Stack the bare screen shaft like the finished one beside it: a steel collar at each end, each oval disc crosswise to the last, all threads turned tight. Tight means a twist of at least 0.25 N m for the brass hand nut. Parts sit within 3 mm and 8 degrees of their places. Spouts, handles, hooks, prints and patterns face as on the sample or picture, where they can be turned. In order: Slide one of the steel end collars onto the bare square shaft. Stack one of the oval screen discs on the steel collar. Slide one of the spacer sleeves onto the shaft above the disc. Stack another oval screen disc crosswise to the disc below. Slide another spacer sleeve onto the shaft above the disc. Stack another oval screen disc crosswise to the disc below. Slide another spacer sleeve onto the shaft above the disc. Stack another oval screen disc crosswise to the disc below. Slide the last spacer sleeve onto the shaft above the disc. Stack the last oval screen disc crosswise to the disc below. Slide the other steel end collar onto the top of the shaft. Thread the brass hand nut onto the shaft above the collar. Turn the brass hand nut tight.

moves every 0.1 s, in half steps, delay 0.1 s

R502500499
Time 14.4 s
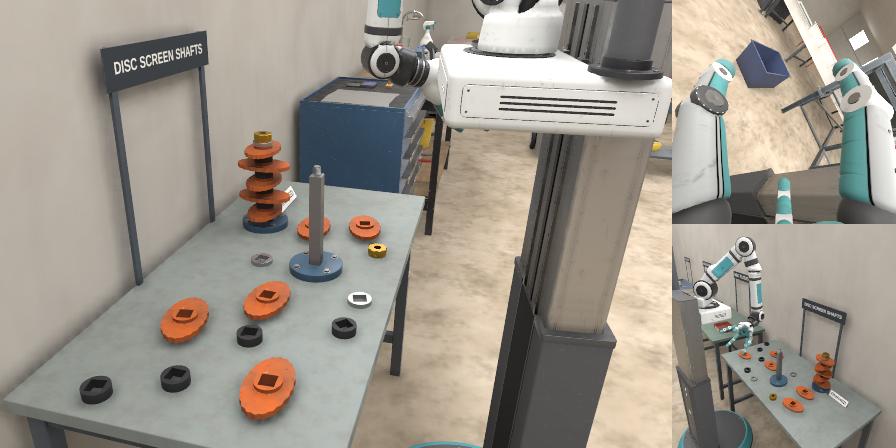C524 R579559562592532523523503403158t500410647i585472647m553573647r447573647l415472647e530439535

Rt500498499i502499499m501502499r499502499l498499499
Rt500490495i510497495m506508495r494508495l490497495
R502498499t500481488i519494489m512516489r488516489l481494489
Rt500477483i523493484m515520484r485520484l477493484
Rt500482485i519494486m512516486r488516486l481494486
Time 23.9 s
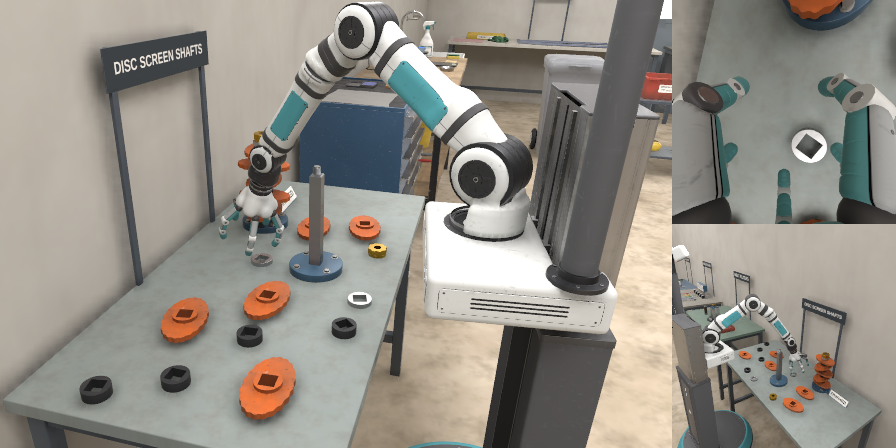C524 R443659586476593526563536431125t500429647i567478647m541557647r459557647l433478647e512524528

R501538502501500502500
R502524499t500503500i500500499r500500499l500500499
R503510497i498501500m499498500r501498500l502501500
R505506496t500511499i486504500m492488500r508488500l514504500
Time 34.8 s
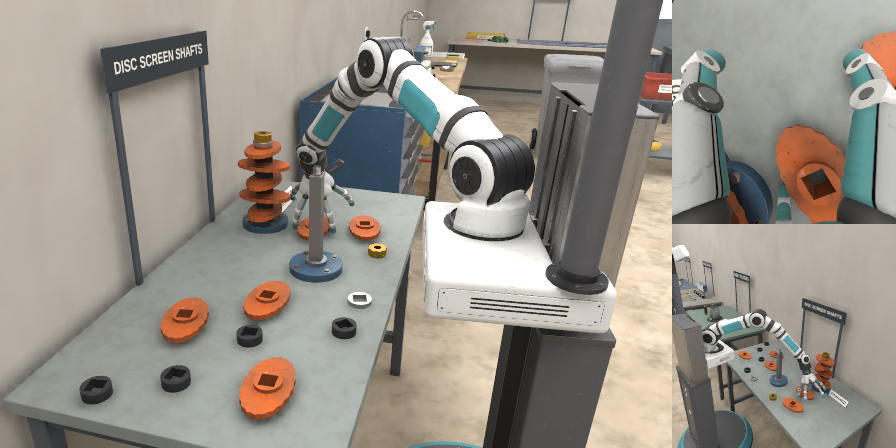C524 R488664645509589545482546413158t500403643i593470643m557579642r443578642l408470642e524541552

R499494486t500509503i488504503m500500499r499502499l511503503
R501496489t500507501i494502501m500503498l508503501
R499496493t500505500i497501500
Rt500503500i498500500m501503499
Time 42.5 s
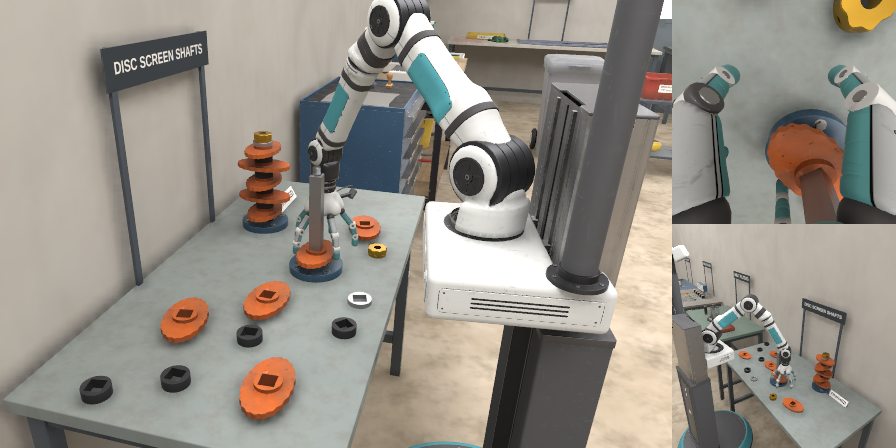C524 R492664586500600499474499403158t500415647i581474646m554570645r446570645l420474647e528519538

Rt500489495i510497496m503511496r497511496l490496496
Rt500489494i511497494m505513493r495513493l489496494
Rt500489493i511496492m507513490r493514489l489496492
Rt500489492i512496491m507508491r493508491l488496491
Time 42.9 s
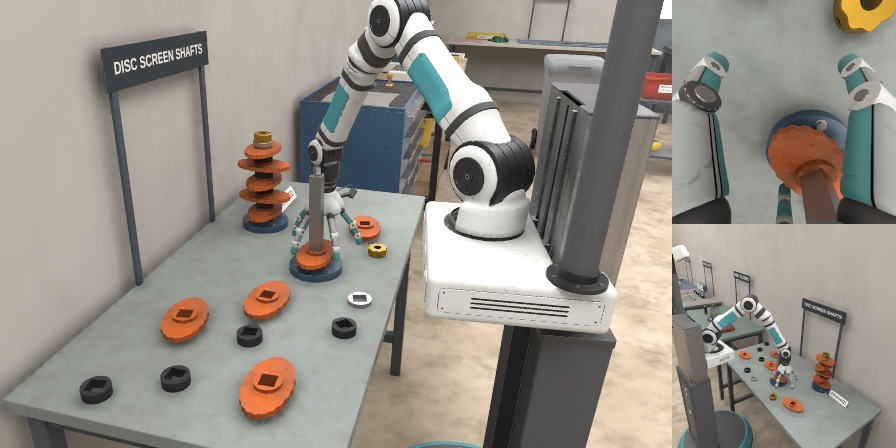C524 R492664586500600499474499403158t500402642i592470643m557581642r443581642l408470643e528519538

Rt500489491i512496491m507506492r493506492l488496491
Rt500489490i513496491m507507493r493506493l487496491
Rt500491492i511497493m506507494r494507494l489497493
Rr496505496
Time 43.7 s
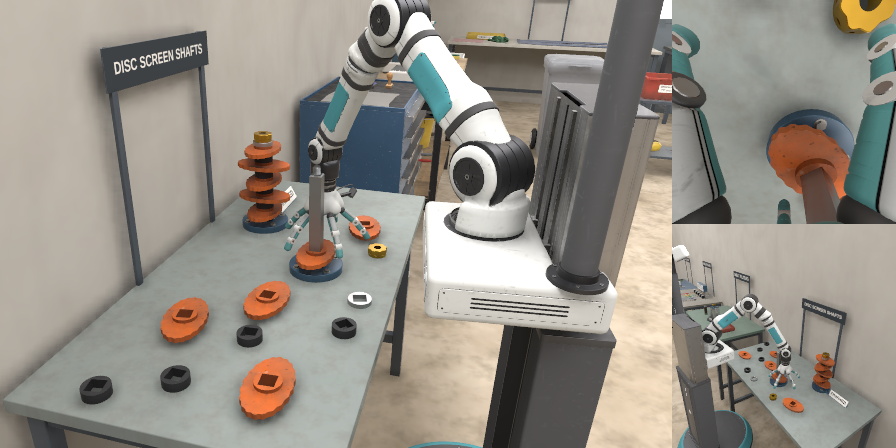C524 R492664587500600499474499403158t500385628i611464630m569595630r432594630l389464630e529519538

R471450572508504501500t500504503i496501502m497496502r503496503l504501502
R445454565511502501500t500507505i493502505m495494504r505494505l507502504
R420464544513498503500t500509506i491503506m494493506r506492506l509503506
R407476506511496504500t500511508i489503508m494492508r506492507l510503508
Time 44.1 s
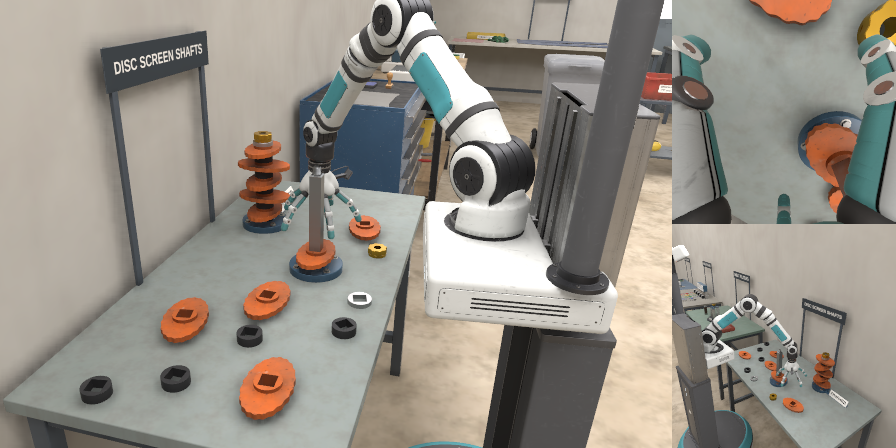C524 R488655600499600504470503405158t500391634i604466634m565588634r436589634l395466633e529520539

R407486467509494505500t500510507i489503508m494491508r506492507l511503508
R413492437509492508500t500509506i489503507m493490507r506492506l511504507
R423496421509490508500t500509505i489504506m493490506r507491506l512504506
R432498413506488508500t500509503i489504503m493490503r507490504l512504504
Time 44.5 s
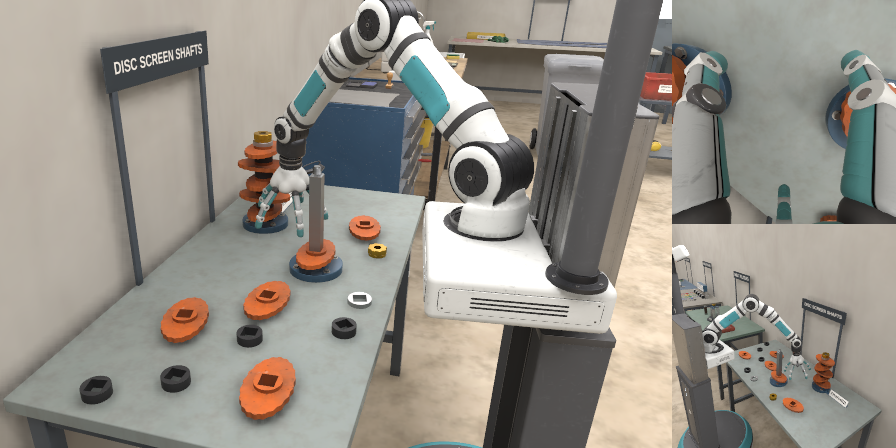C524 R466651597495599512474510404158t500404643i591470643m557578643r443579643l408470643e521520534

R437500409503488507500i489504501m494491501r506491502l510503502
R440500407503490507500t500505501i490503501m494492501r506492501l509503501
R442502406503490507500t500504500i491503500m495493500r505492500l508503500
R443502404502488506500t500505500i491503500m494492500r506492500l509503500
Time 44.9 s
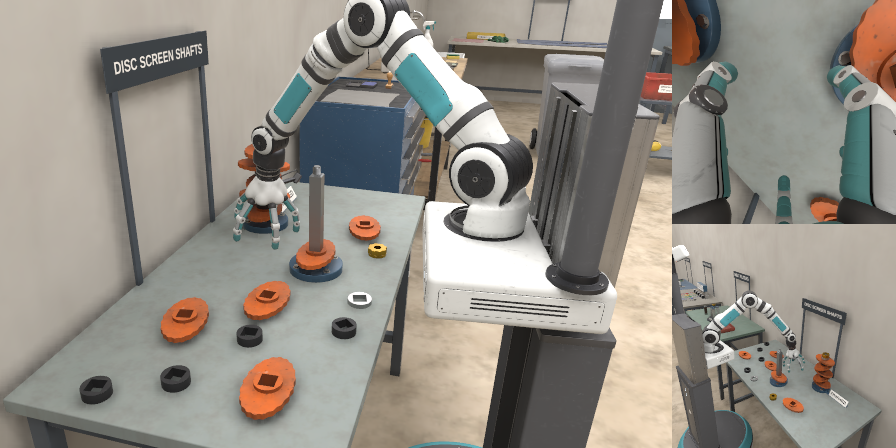C524 R452651578489598515482513403151t500414647i577475647m548566646r451567647l421474647e516517524

R443502404502488506500t500507500i490503500m493491500r506491500l510503500
R446500405501488507500t500509500i496501500m497496500r506492500l509503500
R448500403501488507500t500510500i496501500m497496500r503496500l504501500
R448502403501488507500t500509500i497501500m498497500r502497500l503501500
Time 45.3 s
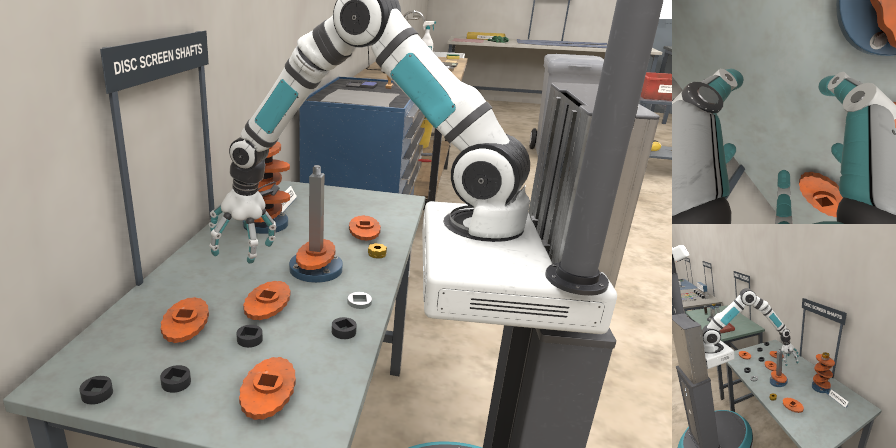C524 R439652557483597516490515402130t500422647i567478647m542557647r458557647l432478647e511516514

R448502403501488507500t500502500i492503500m495493500r505494500l508502500
R449502405499488506500t500497500i500501500m500499500r500500499l500500499
R449502405499488506500t500499500i500501500m500501500r500501500l501500500
R448502403499488506500t500504500i502499500m501502500l498499500
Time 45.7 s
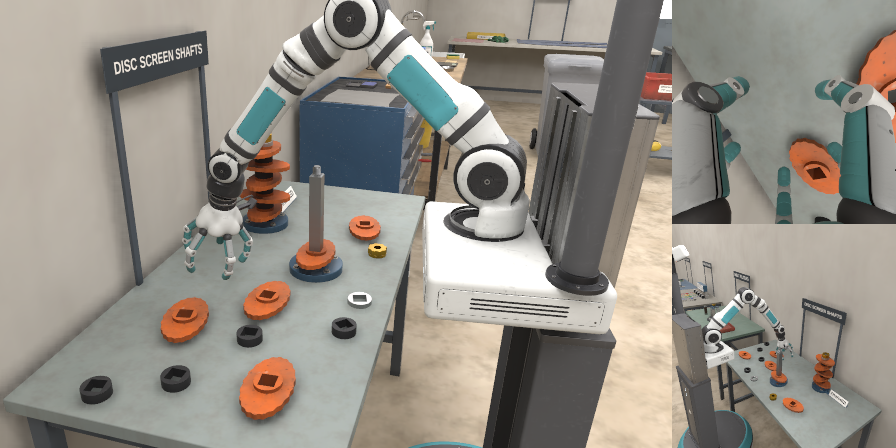C524 R429652539478596516497515401119t500429647i563480647m539553647r462553647l437480647e507517505

R448502403498488507500t500514500i483505500m490486500r510486500l516505500
R449502405498488507500t500502500i500499500m501500500r499500500l499500500
R451502404498490507500t500500499m502502500r498502500l497499500
R451502404498490504500
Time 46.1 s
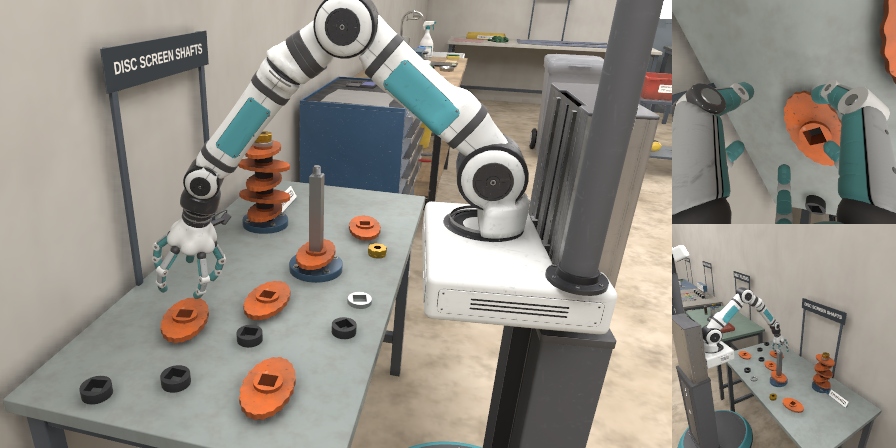C524 R415653515473595513506515401105t500436647i556482647m535548647r466548647l444482647e502519495

R449502405498490504500t500499500
R449502405498490507500
R449502405498492507500
R449502405497492505500
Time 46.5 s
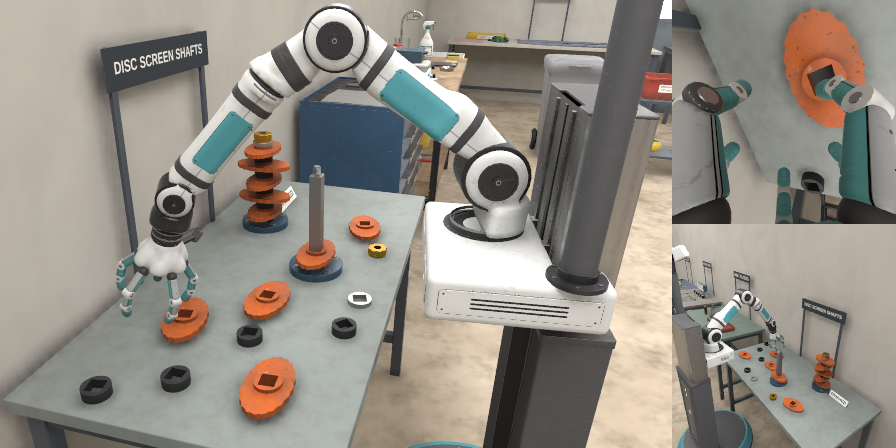C524 R405654497469595510511514402118t500432647i564479647m540554647r461554647l436479647e497524486

R449502405497492505500
R449502405497492505500
R451502404497494505500
R452502405497494505500
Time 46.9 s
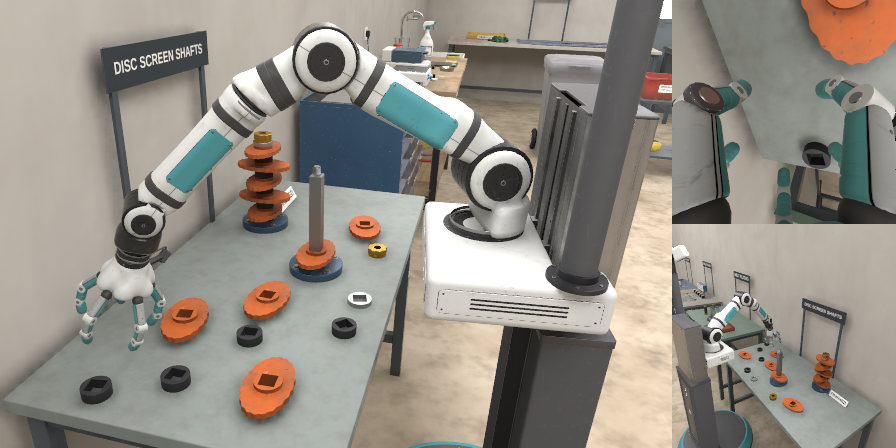C524 R392655473465593507517513402119t500432647i564479647m540554647r460554647l436479647e492531477

R450502406498494507500
R458500423
R472500446498498504500
R486498473
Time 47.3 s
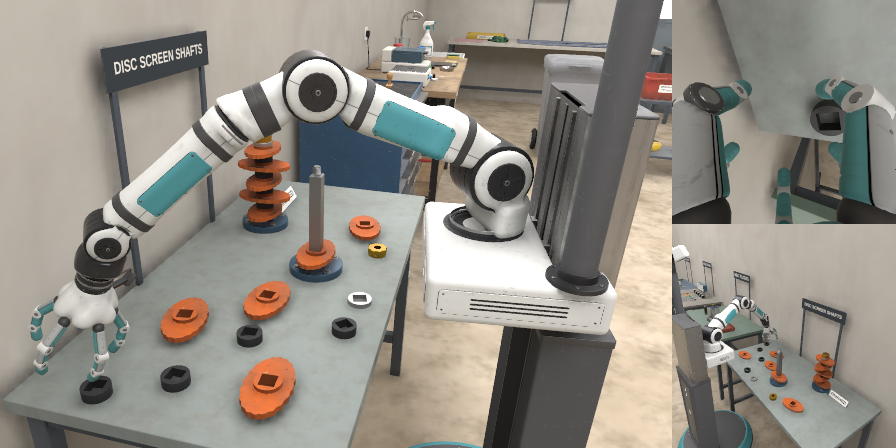C524 R382656453462592504520513403119t500432647i564479647m540554647r460554647l436479647e489540468

hold
hold
hold
R503498500
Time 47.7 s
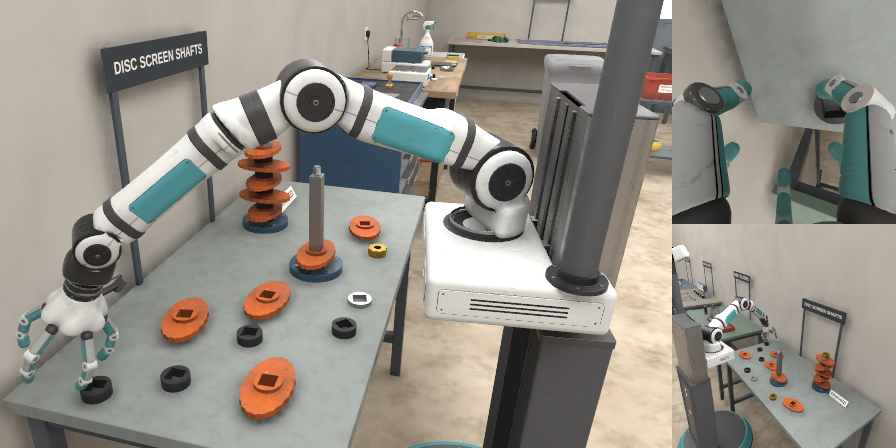C524 R379656450461592503521512403119t500432647i564479647m540554647r460554647l436479647e488543466

R503502500
R504516502500498500500
R505530503
R505540503
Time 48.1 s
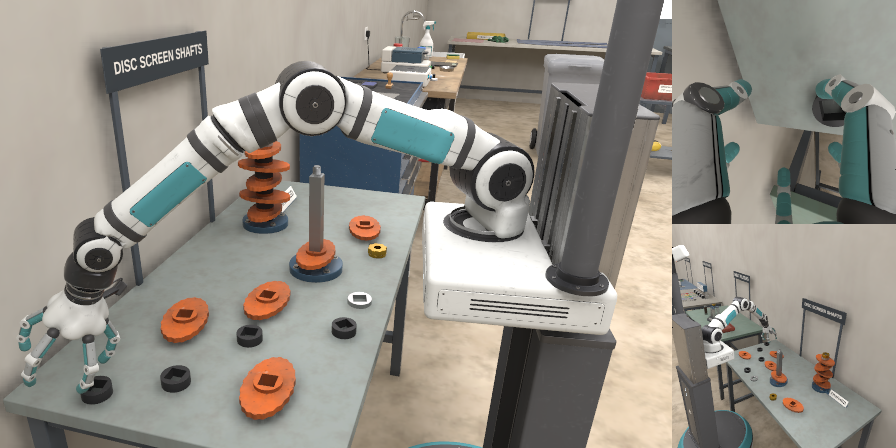C524 R380658449461592503521512403119t500432647i564479647m540554647r460554647l436479647e488543466

R505538503
R504528502
R501514502t500503500i498501500m499499500r501499500l502501500
R504508502t500506500i496502500m497497500r503497500l504502500
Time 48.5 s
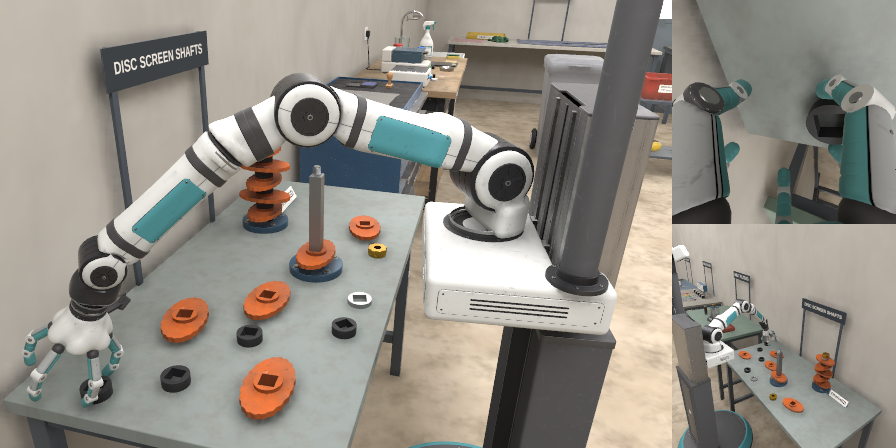C524 R380666450461592503521512403119t500432647i564479647m540554647r460554647l436479647e486548466

R507502502t500502500i501500500m500501500r500501500l500501500
R508498501t500503500i498501500m498498500r501498500l502501500
R507498499t500502500i496501500m497496500r502496500l505501500
R506500501i496501500m497496500r502496500l505501500
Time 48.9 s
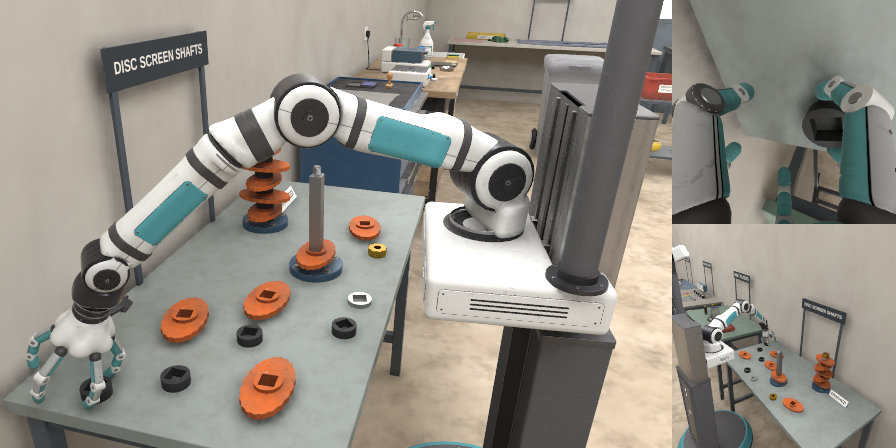C524 R381667450461592503521512403113t500436647i562480647m538553647r462553647l438480647e486548466

R507500502t500502500i496501500m497496500r503496500l505501500
R507500502t500502500i496501500m497496500r503496500l505501500
R506498501t500504500i494502500m497496500l505502500
R507500499t500507500m497496500r503496500l505502500
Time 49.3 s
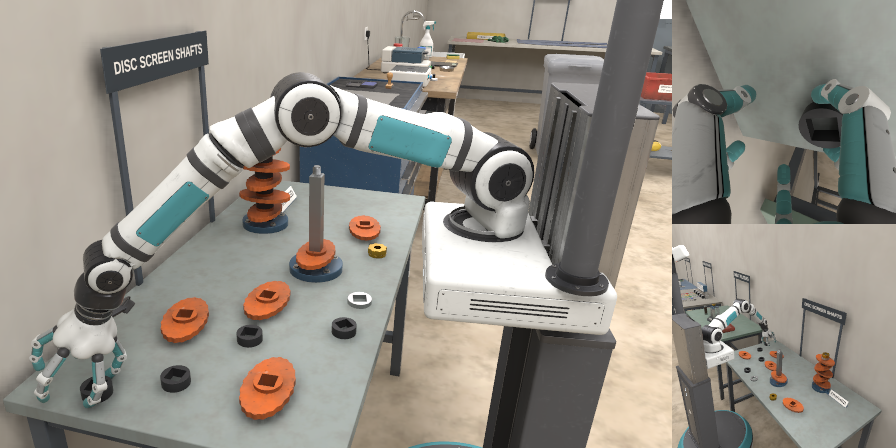C524 R382668450461592503521512403103t500439647i557481647m535548647r465548647l444482647e486548466

Rt500504500i495502500m497496500r503496500l505502500
R504498502t500504500i501500500m501500500r503496500
Rt500505499i493503499m496493499r505494499l507502499
Rt500514497i480507496m488482496r512484496l519506496
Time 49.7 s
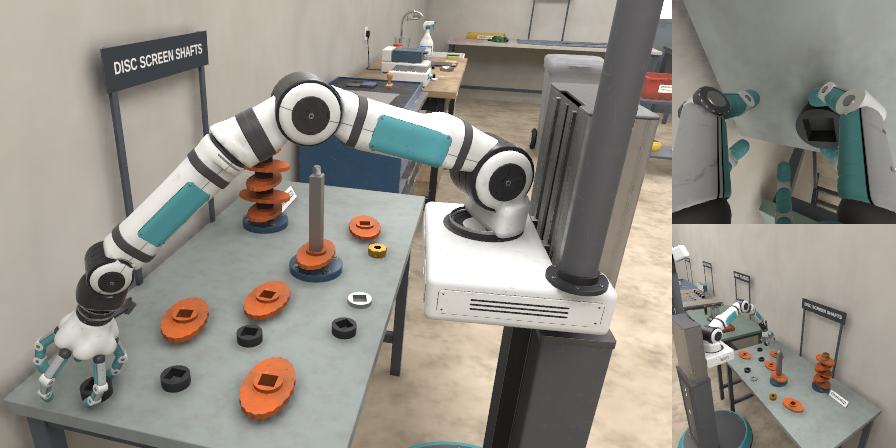C524 R383668450461592503521512403094t500445647i554482647m532546647r468544647l449484647e486547466

Rt500524494i465512490m479470490r520473490l532510490
Rt500498501i500503501m502498501r498503501l495499501
Ri509505502m511502502l485495503
R503496503t500486503i515507503m517504503r488517505
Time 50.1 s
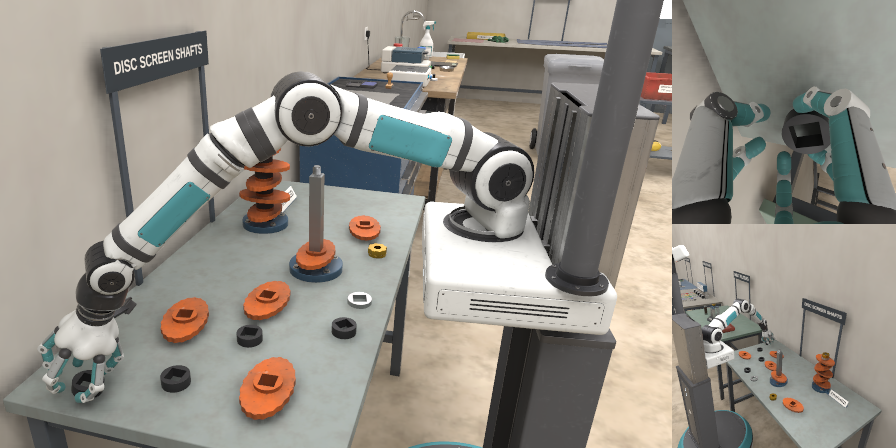C524 R383668450461592503521512403067t500457645i541479646m520541646r478530644l465489644e486547466

R504496505i508504500m510502500
Ri504505500m507499500
Ri501505499m504497499
hold
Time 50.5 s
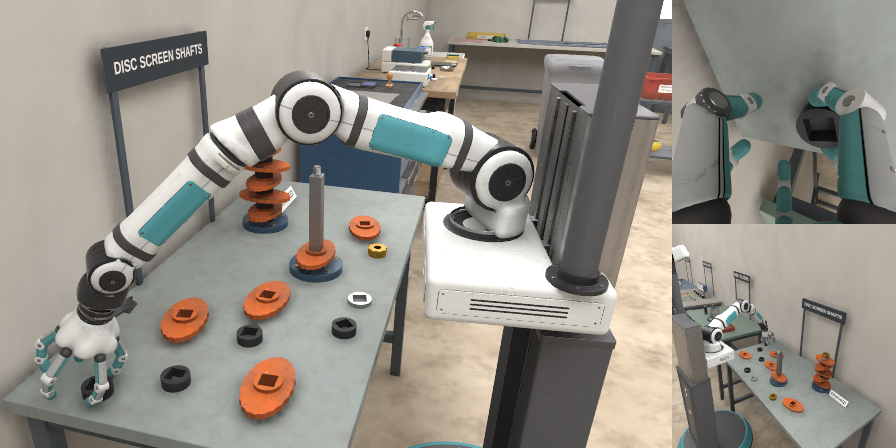C524 R383668450461592503521512403091t500448647i554483647m534546647r470542647l451484646e486547466

Ri498505499m501495499
Ri496505499m500494500
Ri495505499m499493500
R505482506499496498500i494505500m498493500
R511460514500490497500i494505500m497492500
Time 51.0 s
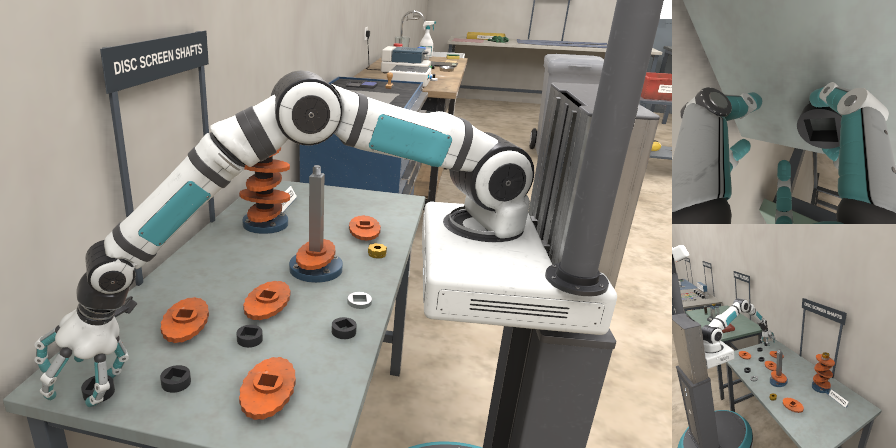C524 R383668450461592503521512403091t500448647i554483646m534546647r470542647l451484646e486547466

R525440534502488499500i493505500m497492499
R542434556503490497500m498491499
R554434570502492496500i494506499m499491499
R557440574500494497500m499491499
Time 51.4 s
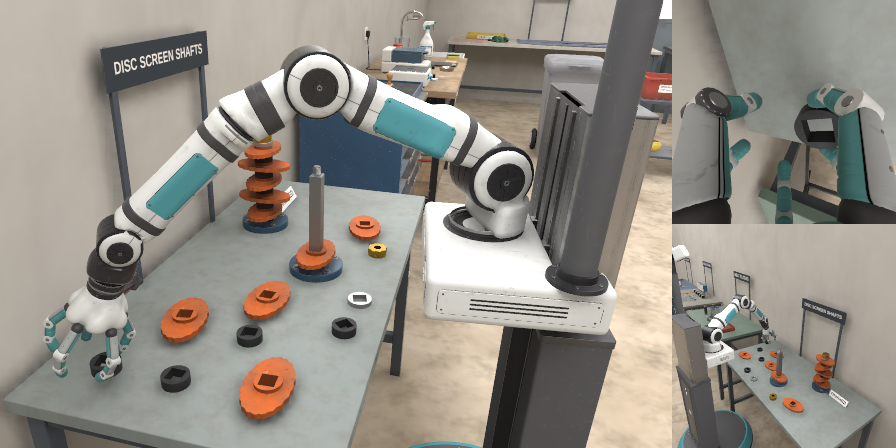C524 R386659455462592501528513405090t500448647i551483647m531545647r470542647l451484646e491536470

R559446576500496497500i494507499m499490499
R560448578502496496500
R560448578i494508499m500490499
R561450579
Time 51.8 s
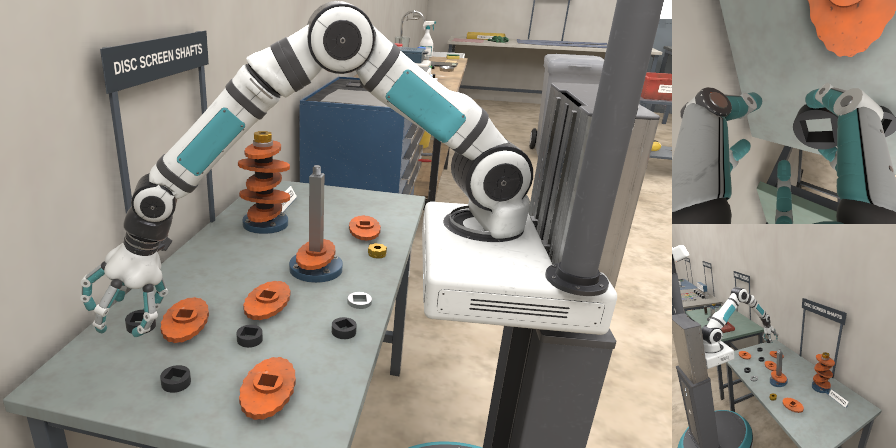C524 R400645473464593500533513406088t500448647i550482647m530544647r470542647l451484646e500520479

R561450579502500496500i495509499m501490499
R561452579m501489499
R560452578500502497500
R561452579i494510499
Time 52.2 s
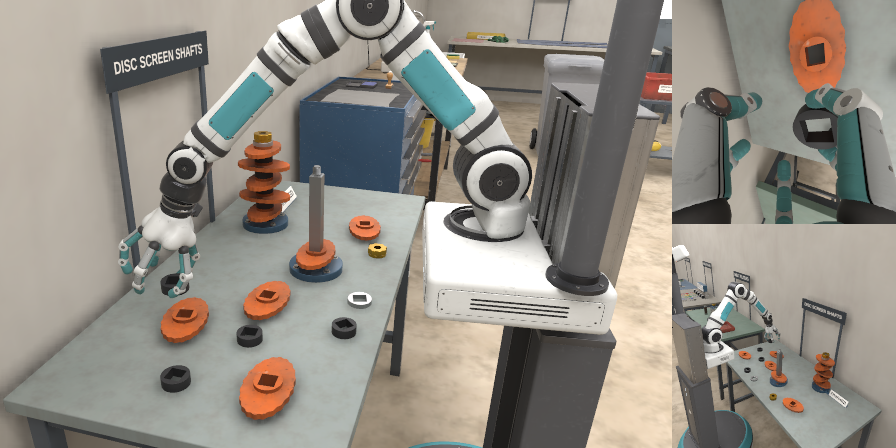C524 R413635489465594501533513407088t500448647i550482647m530544647r470542647l451484646e512509486

R561452579502504499500
R561452579503504497500m501488499
R561452579500504497500i494511498m502488499
R561452579500506497500
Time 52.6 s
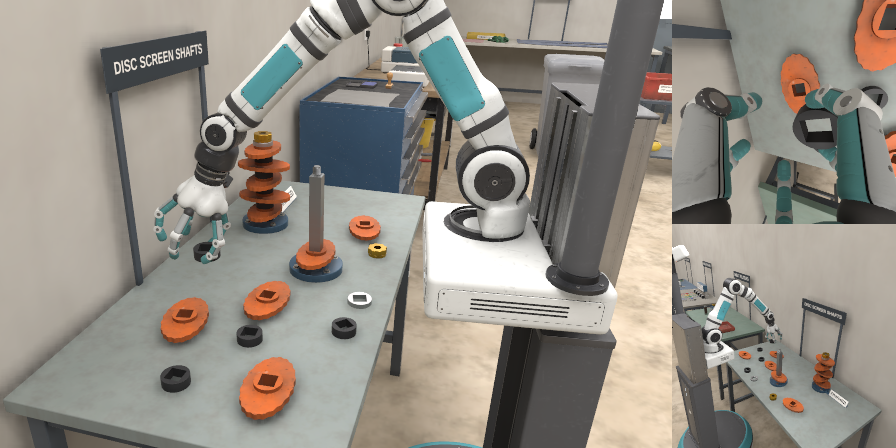C524 R426625506466594502531514406088t500448647i550482647m530544647r470542647l451484646e524501492

R561454579500506497500i494512498
R563454578500506497500m502487498
R563454578499508498500
R561454579500508500500i495513498m502486498
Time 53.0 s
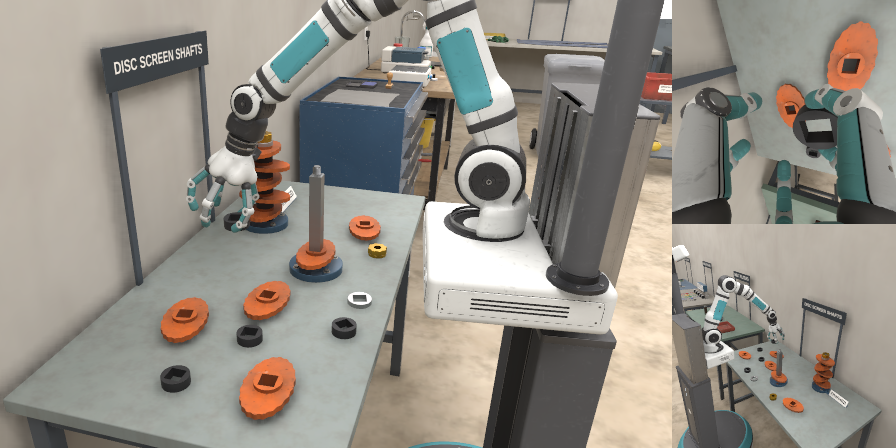C524 R439615523467594503528513405089t500448647i549482646m530544647r470542647l451484646e537495495

R561456579500508500500
R563456578499510498500
R564458579499510498500m503486498
R564460579500510500500i494514498m503485498
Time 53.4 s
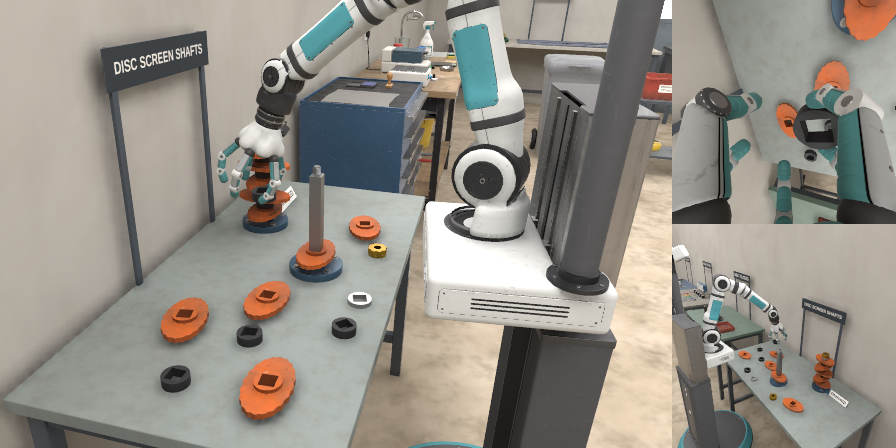C524 R452606540467594504521512403088t500448647i550483646m530544647r470542647l451484646e548492495

R567464580500512500500
R567466580500512500500
R567470580500512500500m503484498
R570476580498512501500i493514498
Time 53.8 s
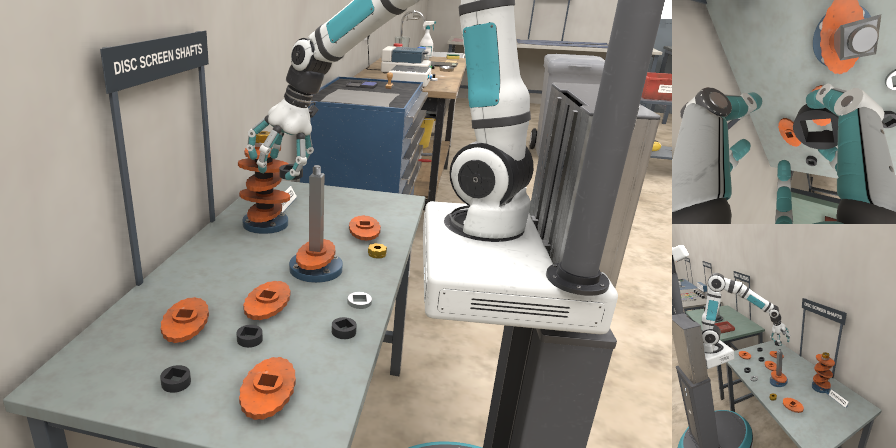C524 R464599555467594506514511402088t500448647i550483646m530544647r470542647l451484646e555491495

R558484566498510501500i493515498
R540490547500508500500
R522496524
R509498508m503483497
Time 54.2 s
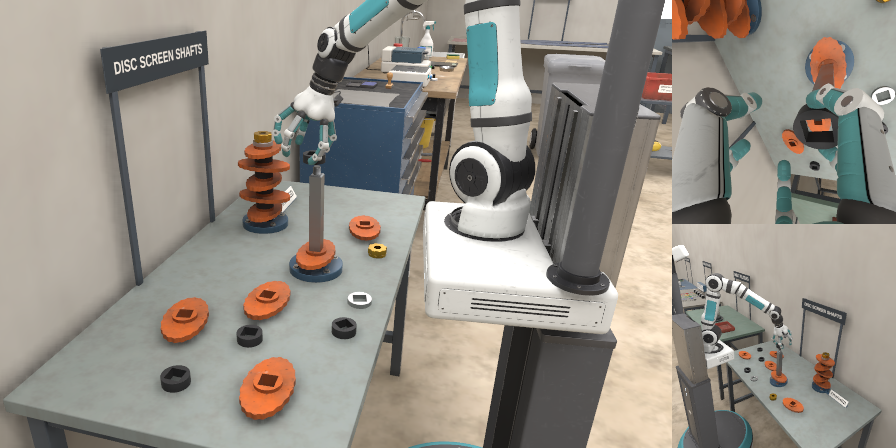C524 R478594571467594507506510401088t500448647i550483646m530544647r470542647l451484646e557490496

Ri492515498
Ri492516498
Rm504483497
Ri491516498m504482497
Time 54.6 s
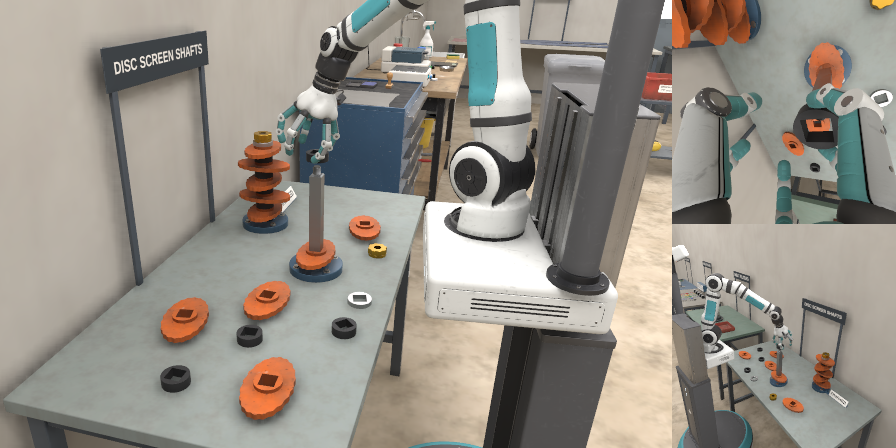C524 R479594572467594508505510401088t500448647i551483647m530543647r470542647l451484646e557490497

hold
R499500498i490517497
hold
R502500499
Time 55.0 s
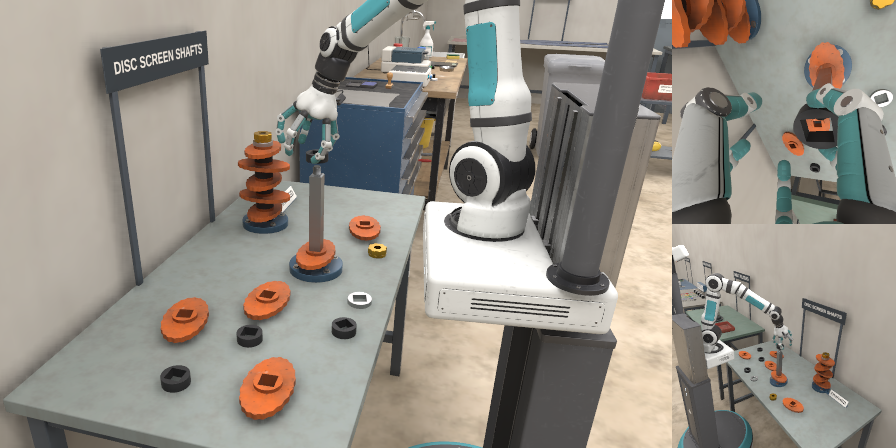C524 R479594572467594508505510401088t500448647i551483647m531543646r470542647l451484646e557490497

Rm503481497
hold
Ri489518496
R500502500501502502500
R502514499
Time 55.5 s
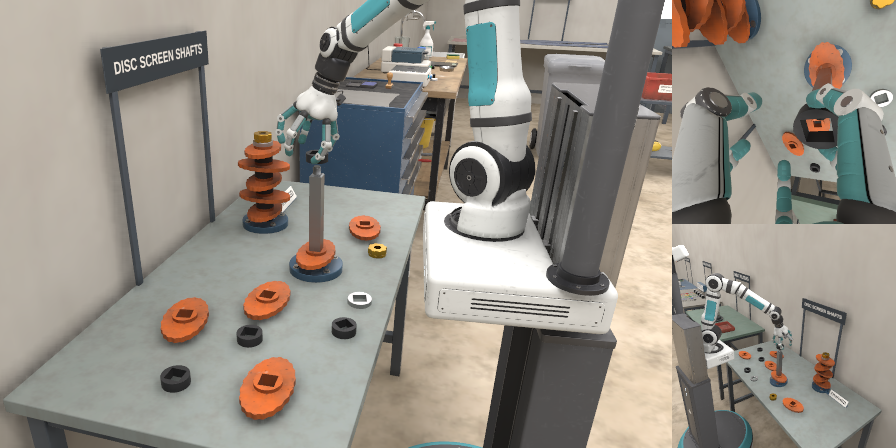C524 R479595572467594508505510401088t500448647i551483647m531543646r470542647l451484646e557490497

R503526497503502503500m503480497
R503534500
R502536499i489519496
R502538499m503479497
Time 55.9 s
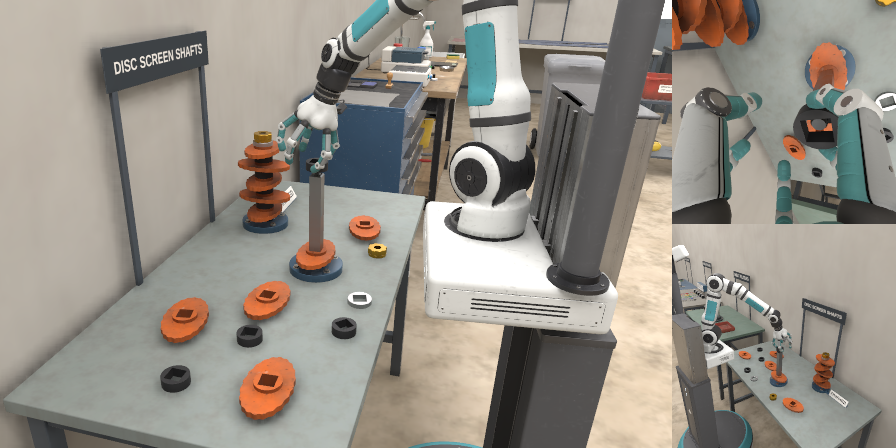C524 R479601572466593510504512401089t500448647i550483647m531543647r470542647l451484646e557491498

R502538499500500497500
R498540501497500487500
R494538502494500477500i488519496
R493538501492500471500m503478496
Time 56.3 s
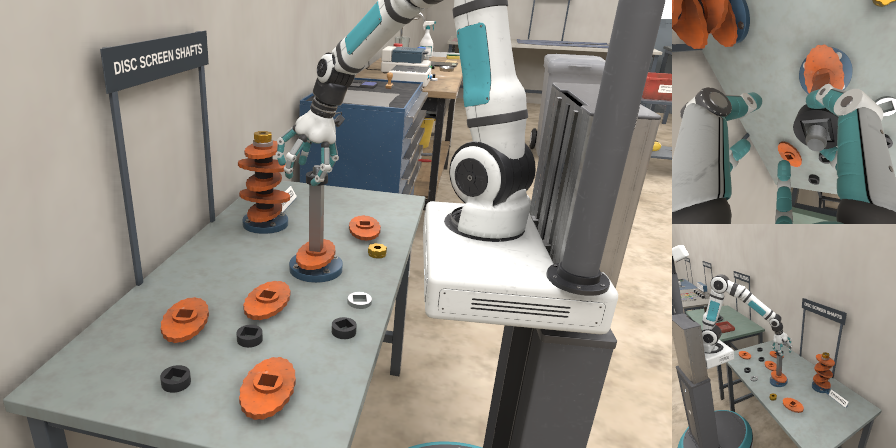C524 R479608572470595509504511401089t500448647i550483647m531544647r470542647l451484646e553492502

R493534501491500466500i488520496
R494532502492500465500
R496532501492502465500m503478496
R496532501491502466500m503477496
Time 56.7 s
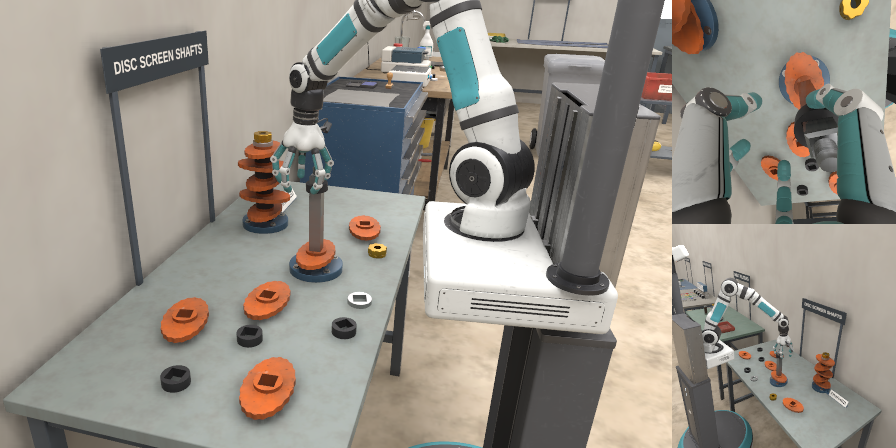C524 R478617572496600502506502400088t500448647i550483647m530543647r470542647l451484646e542497510

R496534501491500466500
R498534501491500466500i488521495
R498542501492500468500
R499558498494500477500
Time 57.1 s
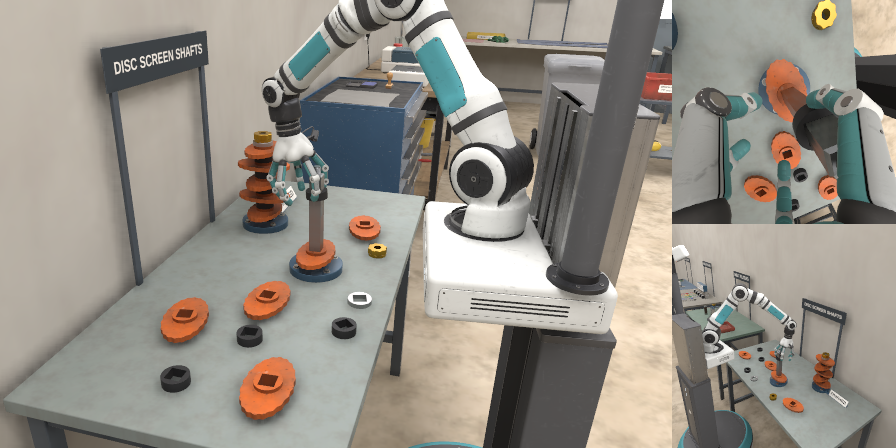C524 R478625572522597495505494400088t500448647i550483647m531543647r470542647l451484646e529505518

R499574498497500487500i487521495
R500582500m503476495
R500586500
R502586499i487521495
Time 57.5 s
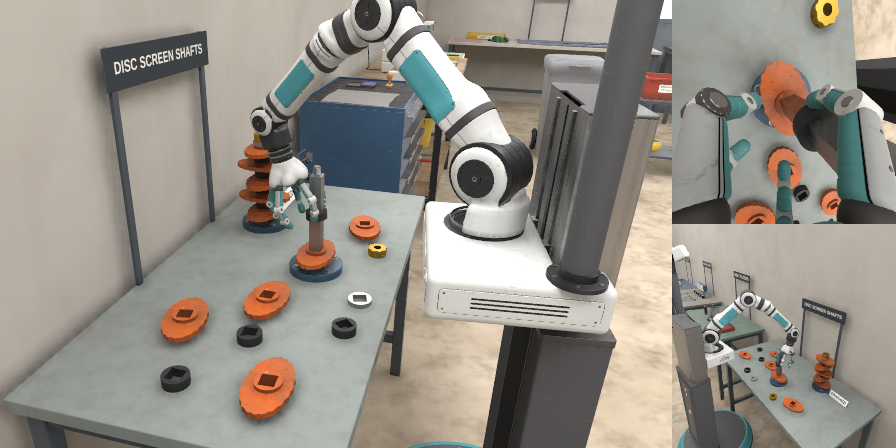C524 R478641572531595493504491400089t500448647i550483647m531543647r470542647l451484646e519515525

R502580499m503475495
R500564500
R500546500t500497500i489521496m505477496r498502500l497499501
R500528500t500494500i493520496m507480496r496505500l494498500
